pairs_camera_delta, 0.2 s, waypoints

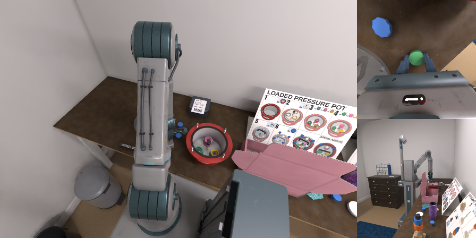R -58 158 834, -1 63 78, 28 75 -60, 38. Base. Head -68 50. Camera 767, -1 -63 -78

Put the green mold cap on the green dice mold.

position x=+0 y=-8 z=-8 rotation rx=+0.2 ry=+0.0 rz=+0.0 grip=-10 | base forward=+0 left=+0 turn_left=+0.0 | head pan=+0.2 tilt=+0.0
